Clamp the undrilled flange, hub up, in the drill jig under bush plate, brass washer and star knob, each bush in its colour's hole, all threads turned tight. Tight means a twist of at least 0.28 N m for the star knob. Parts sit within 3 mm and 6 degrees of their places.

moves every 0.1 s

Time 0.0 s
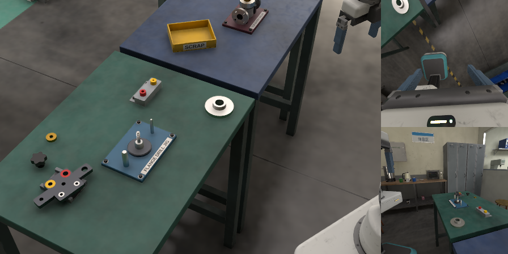C546 R596694515500600500583500556110e603606426

hold
B502500503
B509500511
B517500524
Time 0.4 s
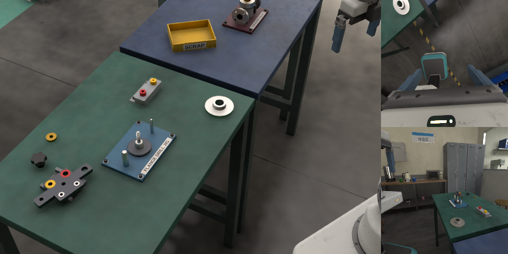C546 R594694516500600500582500557110e602606427

B526501540
R498501501 B533501554
B540502567
R498500500 B545503577
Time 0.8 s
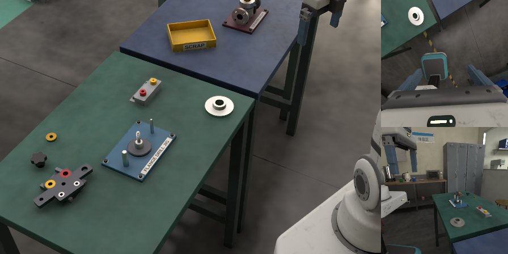C546 R575694524500600500577500564110e591606437

B549504584
R499500500 B550505589
B550507590
B548508588
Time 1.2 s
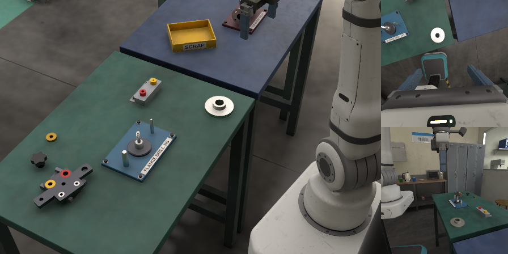C546 R532694532500600500561500579110e570606449

B545510580
B539511567
B533513550
R501500500 B525514532
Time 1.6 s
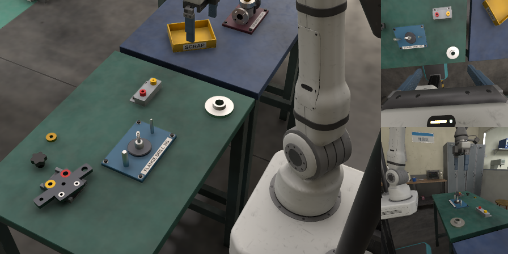C546 R499694530501600500544500590110e551606456

B516516516
R503499501 B507517501
hold
R502499499
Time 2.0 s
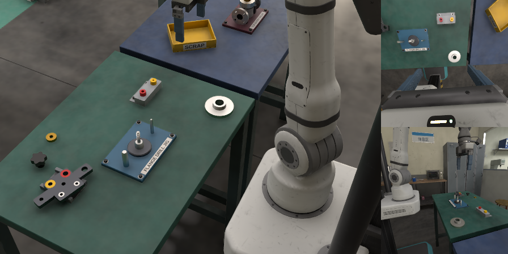C546 R495694531501600500543500590110e546606458

hold
hold
hold
hold
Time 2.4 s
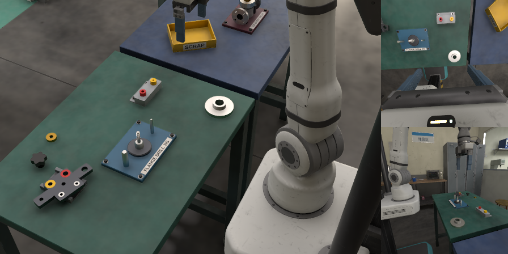C546 R495694531501600500543500590110e546606458

R503509501500499500460 B500500500
R506519502500497500460
R511533504500495500460
R514544505500493500460
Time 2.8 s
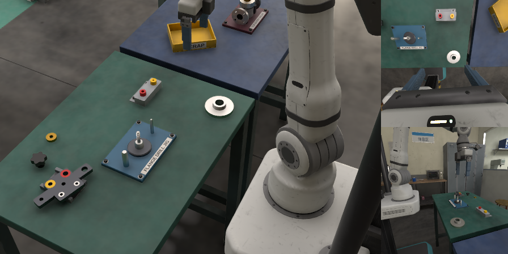C546 R498705532501600500538500593091e546607460

R516551506500492500461
R517552506500491500500
R517552505500491500500
R517552505501492500500
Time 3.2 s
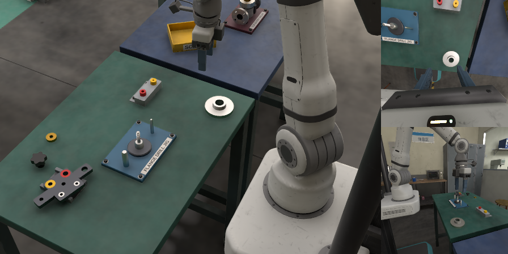C546 R505727534500600499525501597057e542610469

R517552506501492500500
R517551506500491500500
R516550506500492500500
R515547505501493500500
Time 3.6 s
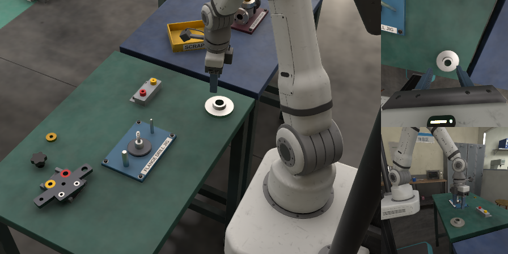C546 R512750537500600499513501599057e538616483

R512537504501494500500
R508525503500496500500
R504512501
hold
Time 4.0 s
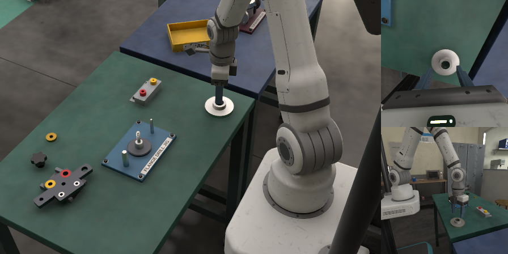C546 R515759538500600499509501600057e536621492

hold
hold
R500507502
R501514503
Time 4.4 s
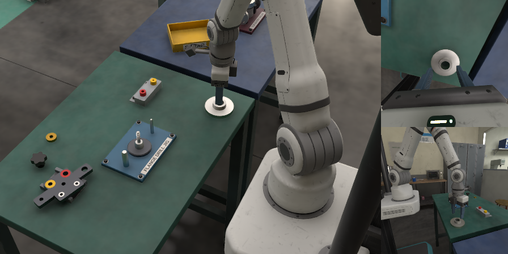C546 R515761538500600500509500600057e536622493

R501519502
R500519501
R500516500
R500511500
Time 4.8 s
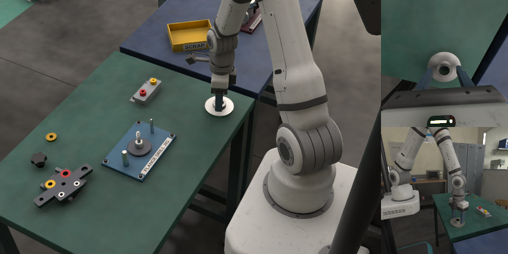C546 R515768539500600500509500600057e533626498

R500506500
hold
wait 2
R500499499500500500460
R500500499500500500460
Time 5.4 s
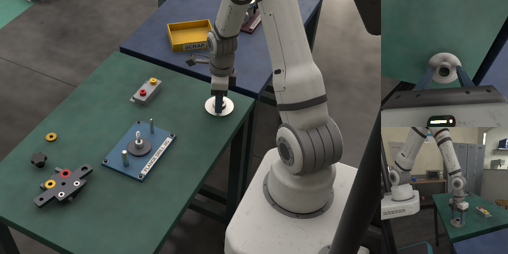C546 R515769539500600500509500600057e533627499

R500500500500500500460
R500500500500500500460
R501499500500500500460
R501500500500500500490
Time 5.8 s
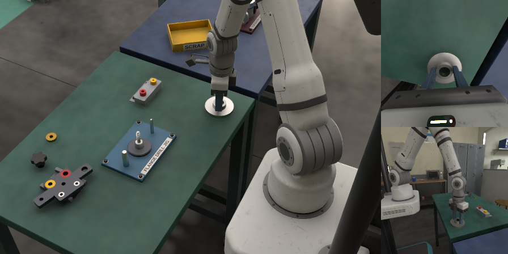C546 R515769539500600500509500600040e533627499

R500495500500500500490
R499488499500500500490
R492480494
R481475485
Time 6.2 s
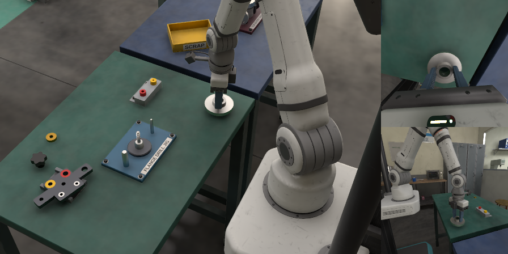C546 R514765538500600500509500600040e533625496

R471474478
R465478474
R462483471
R461485470
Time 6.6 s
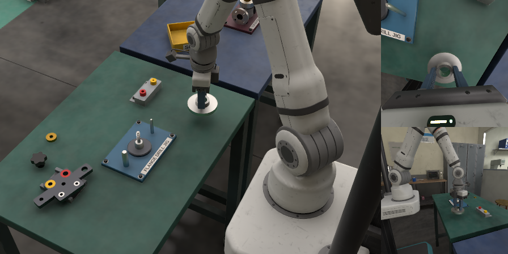C546 R500756527500600500509500600040e529619484

R461485469
R461485470
R460485470
R460485470
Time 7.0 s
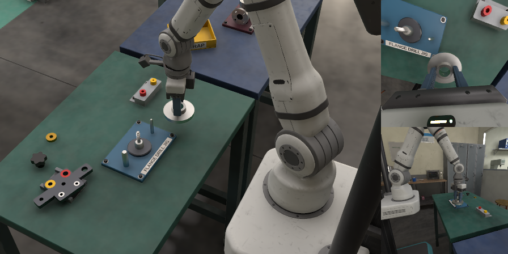C546 R483751514501600500509500600040e523617475

R460485470
R460485471
R462488472
R465493474
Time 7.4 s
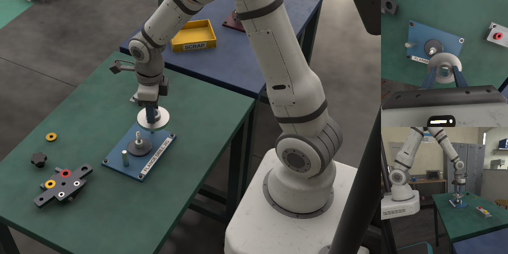C546 R467745501501600500509500600040e518616467

R473500480500499501500
R483506488
R492507495500500500500
hold
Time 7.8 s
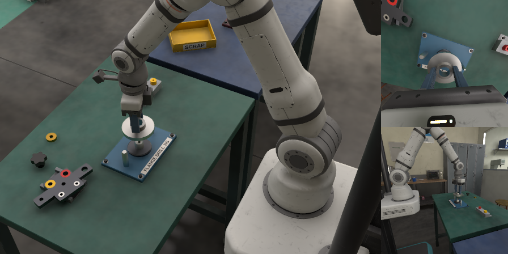C546 R459748495500600500508500600040e513618465

R500499499
hold
hold
R500505500
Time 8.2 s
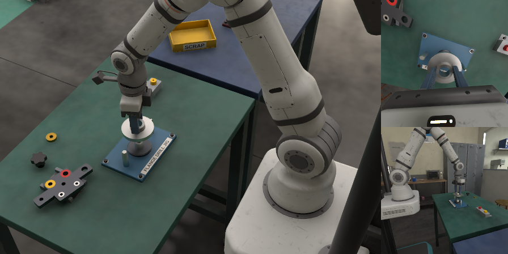C546 R459748495500600500508500600040e513618465

R500512500
R500518500
R500520500
R501518500
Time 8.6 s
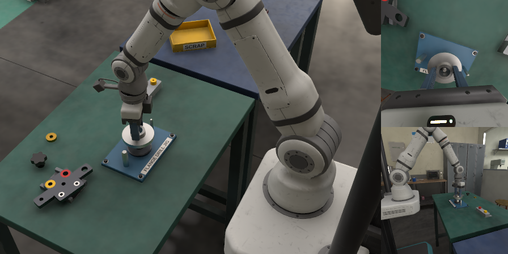C546 R458756495501600500508500600040e508622468

R500514500
R500511500
R500509499
R500508500
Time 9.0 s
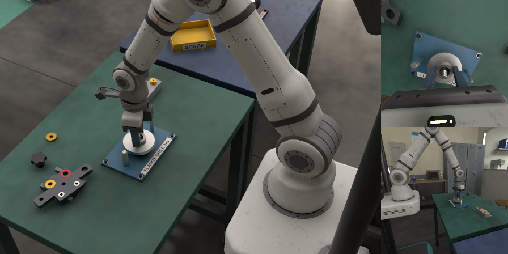C546 R458762495501600500508500600040e504625470

R500507500
R501504500
hold
hold
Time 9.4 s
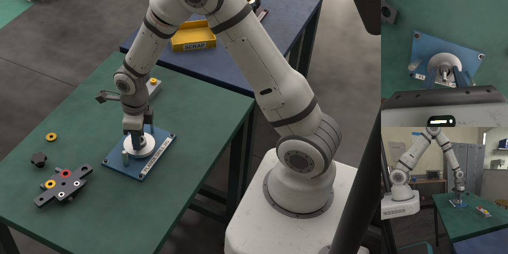C546 R458764495500600500508500600040e503626470

hold
R500500500500500501510
hold
R500500500500500500500
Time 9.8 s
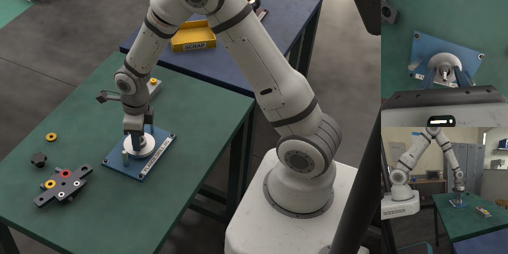C546 R458764495500600500508500600050e503626470

hold
R500496500
R500488500
R499477499500497500540
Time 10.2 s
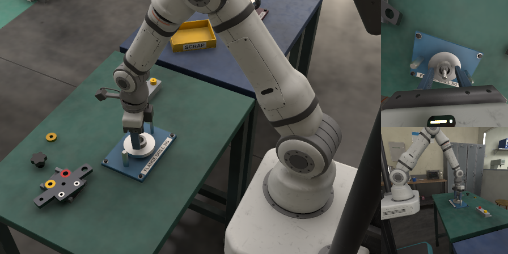C546 R458761495500600500508500600055e504625470

R498466497500492500540
R493462493500487500534
R485466488500485500500
R476480482500484500500
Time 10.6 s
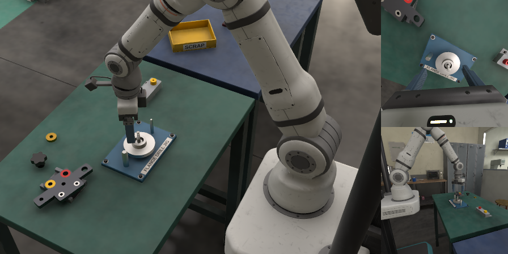C546 R454746491500600500489500599091e511619464

R468496478500484500500
R465508475500483500500
R464514474500483500500
R465516473500483500500
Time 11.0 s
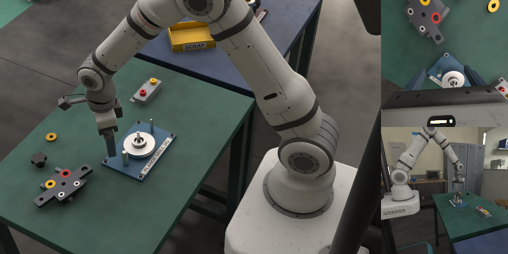C546 R439750480500600500464500593093e503623460

R465516474500483500500
R465516474500482500500
R465516474500482501500
R465515474500483501500
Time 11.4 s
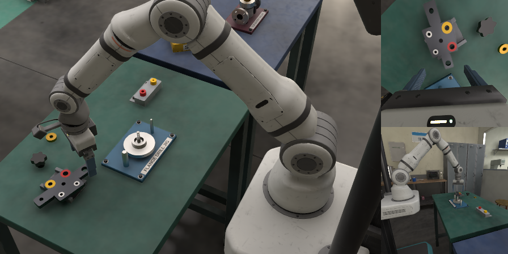C546 R424757468500600501441499581093e491631455

R466515475500484500500
R471513479500486500500
R479510484500490501500
R488505491500495501500
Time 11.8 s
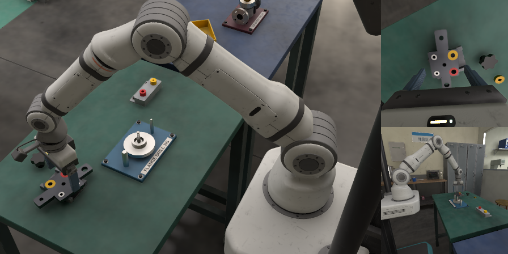C546 R413762460500600501427499569093e483640451

R495502496
hold
hold
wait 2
R501504500
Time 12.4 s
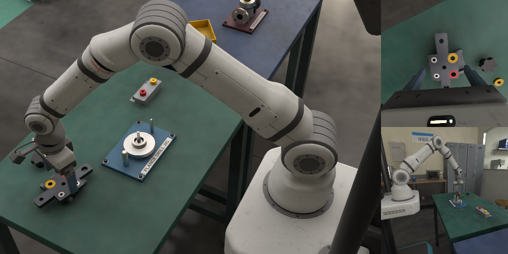C546 R412762460500600501427499569093e482640450

R501509500
R500512500
R500511501499500499500
R500510500
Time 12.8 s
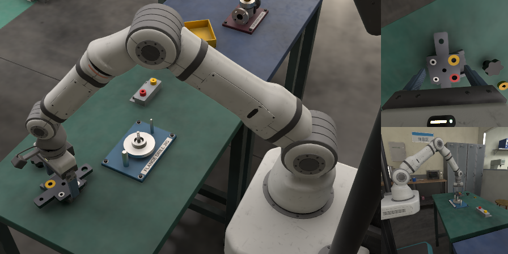C546 R412767460501600500427500569093e480643451

R500508500500500500500
hold
hold
R501500500
hold
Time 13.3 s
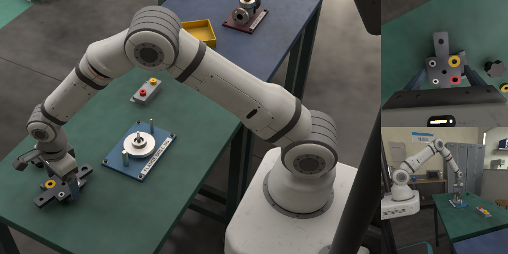C546 R412769460500600500427500569093e479644451

R500500500500500500460
R500499500500500500460
R500499500500500500460
R500500500500500500460
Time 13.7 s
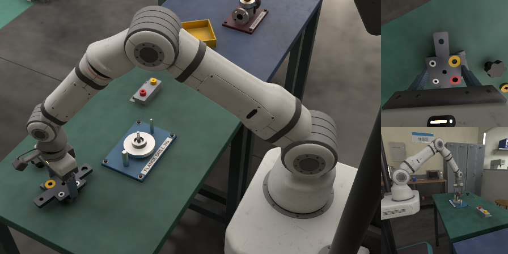C546 R412769460500600500427500569078e479644451

R500500500500500500490
R500500500500500500490
R500499500500500500490
R501492500500501500500
R502483501500505500500
R507474506500520501500
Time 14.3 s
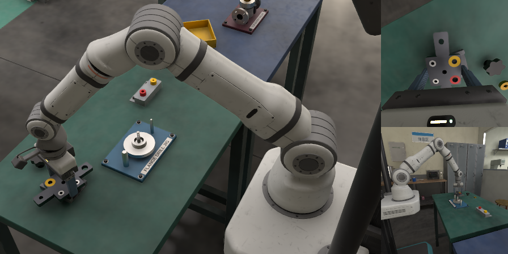C546 R413766460501600500429500571078e480642451

R514469511500536501500
R521474515500544500500
R525481518499546500500
R527487520499546500500
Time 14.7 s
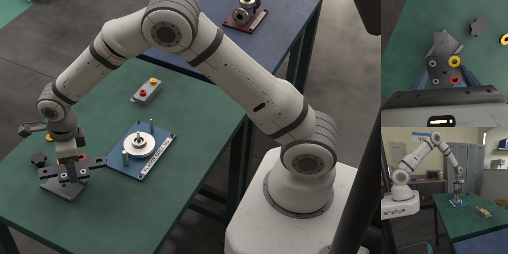C546 R420756466500600500482500598078e489634453

R528489520500545500500
R528490520500545500500
R528491520500546500500
R528491520500546499500
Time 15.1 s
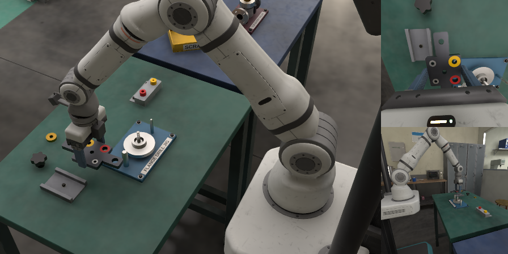C546 R432753475500600500548500588078e497627457

R528491520500545499500
R527490520500545500500
R527490520500546501500
R528491520500546500500
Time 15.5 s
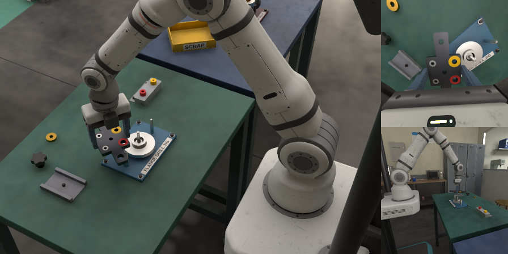C546 R444750484500600500592500538078e504622461

R528492520500545500500
R528495520500545500500
R526499519500543500500
R519505514500533500500
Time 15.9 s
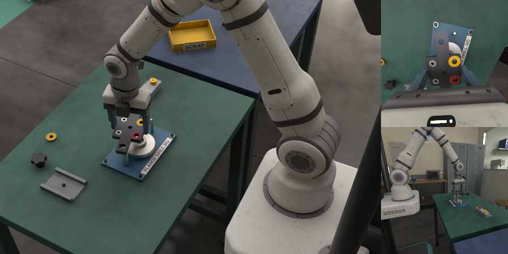C546 R456748493500600500596500473078e511619464

R511508508500521500500
R505506502500510500500
hold
R500498500
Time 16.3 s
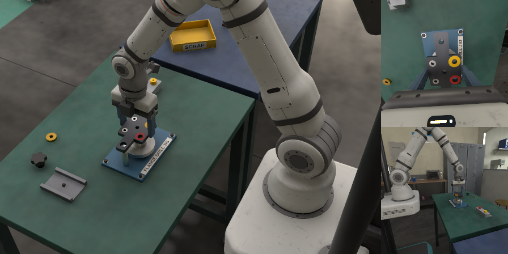C546 R459751495500600500589500454078e511620466

R500497500500500500500
R500498500
R500501500
R500505501
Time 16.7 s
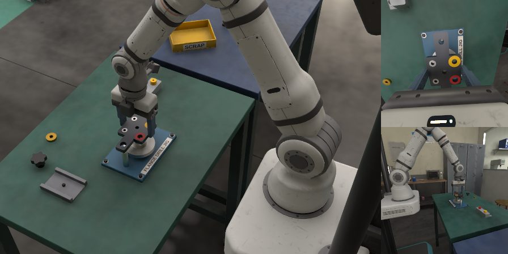C546 R458752495500600500589500454078e511620466

R501509501
R501511500
R500513499
R500513500
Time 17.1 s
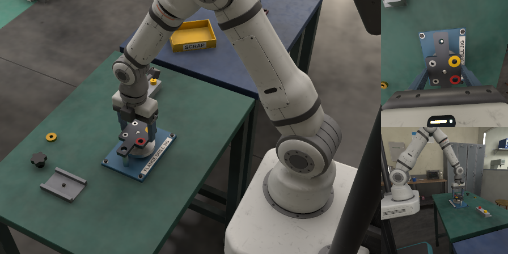C546 R458757495500600500589500454078e507623468

R500510500
R500507500
hold
hold
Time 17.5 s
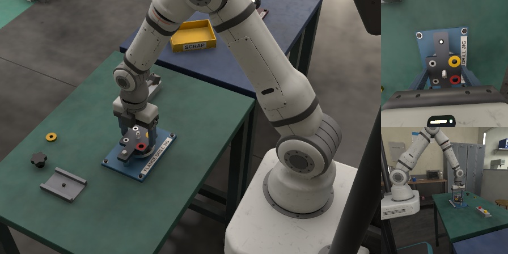C546 R458761495500600500589499454078e505625470

hold
hold
R500500500500500500510
R500500500500500500509
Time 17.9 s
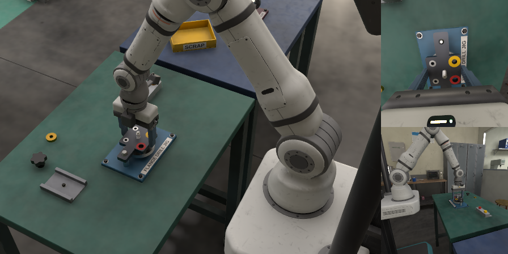C546 R458761495500600500589500454078e505625470

hold
hold
R501498500
R501490500
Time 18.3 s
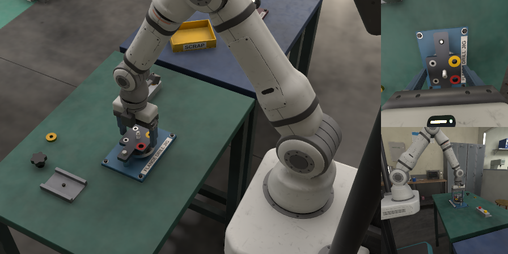C546 R458761495500600500589500454087e505625470

R500481500500499500460
R496471500500492500460
R489466502500485500468
R477474504500482500500
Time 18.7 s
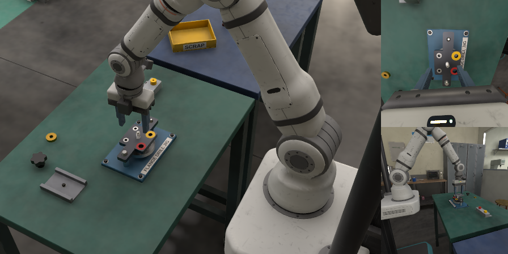C546 R455748496500600500595500468055e511620466

R467487506500481500500
R462501507500480499500
R462510507500480500500
R462514507500481500500
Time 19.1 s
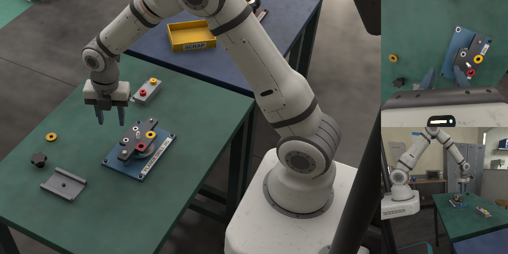C546 R441749498501600500600499493046e503625468

R462515507500481500500
R461515507500481500500
R462515507500481501500
R462514507500480501500
